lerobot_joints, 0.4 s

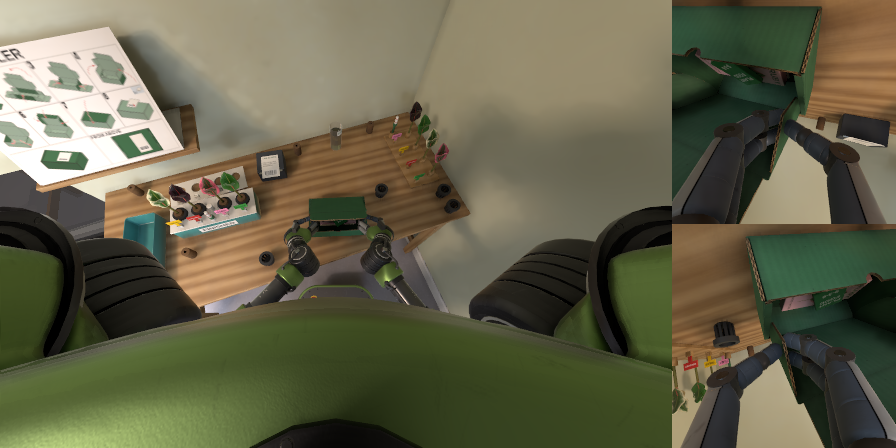R joints -34 -30 113 -55 -61 -26, 422 -114 113, 77 32 -55, -25 95 20, 1, tips 0 -10 145, 12 7 146, -12 9 146. L joints -41 -28 112 -57 -70 -19, 416 98 114, 79 -28 -54, 20 96 -21, 0, tips 0 7 143, 12 -6 146, -12 -7 146. Torso joints 710. Base. Head 0 69. Camera 86 0 910, 36 0 -93, 0 -100 0
{"right_j1.pos": -33.5, "right_j2.pos": -29.6, "right_j3.pos": 112.8, "right_j4.pos": -55.3, "right_j5.pos": -60.5, "right_j6.pos": -25.7, "right_grip.pos": 1, "right_thumb_x.pos": 0.0, "right_thumb_y.pos": -10.2, "right_thumb_z.pos": 144.5, "right_index_x.pos": 11.5, "right_index_y.pos": 7.2, "right_index_z.pos": 146.3, "right_middle_x.pos": -11.5, "right_middle_y.pos": 8.7, "right_middle_z.pos": 146.3, "left_j1.pos": -41.2, "left_j2.pos": -28.0, "left_j3.pos": 111.9, "left_j4.pos": -56.6, "left_j5.pos": -69.8, "left_j6.pos": -19.3, "left_grip.pos": 0, "left_thumb_x.pos": 0.0, "left_thumb_y.pos": 7.2, "left_thumb_z.pos": 143.3, "left_index_x.pos": 11.5, "left_index_y.pos": -6.2, "left_index_z.pos": 146.0, "left_middle_x.pos": -11.5, "left_middle_y.pos": -7.1, "left_middle_z.pos": 145.8, "t1.pos": 710.3, "forward.pos": 0.0, "left.pos": 0.0, "turn_left.pos": 0.0, "pan.pos": -0.1, "tilt.pos": 68.7}

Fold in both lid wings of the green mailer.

{"right_j1.pos": -33.4, "right_j2.pos": -29.6, "right_j3.pos": 112.9, "right_j4.pos": -55.1, "right_j5.pos": -60.5, "right_j6.pos": -25.9, "right_grip.pos": 27, "right_thumb_x.pos": 0.0, "right_thumb_y.pos": -29.3, "right_thumb_z.pos": 144.8, "right_index_x.pos": 11.5, "right_index_y.pos": 24.6, "right_index_z.pos": 146.0, "right_middle_x.pos": -11.5, "right_middle_y.pos": 25.0, "right_middle_z.pos": 146.3, "left_j1.pos": -41.1, "left_j2.pos": -27.9, "left_j3.pos": 111.8, "left_j4.pos": -56.3, "left_j5.pos": -69.6, "left_j6.pos": -19.8, "left_grip.pos": 0, "left_thumb_x.pos": 0.0, "left_thumb_y.pos": -10.9, "left_thumb_z.pos": 134.2, "left_index_x.pos": 11.5, "left_index_y.pos": 13.7, "left_index_z.pos": 135.0, "left_middle_x.pos": -11.5, "left_middle_y.pos": 11.9, "left_middle_z.pos": 135.8, "t1.pos": 710.2, "forward.pos": 0.0, "left.pos": 0.0, "turn_left.pos": 0.0, "pan.pos": -0.1, "tilt.pos": 68.7}
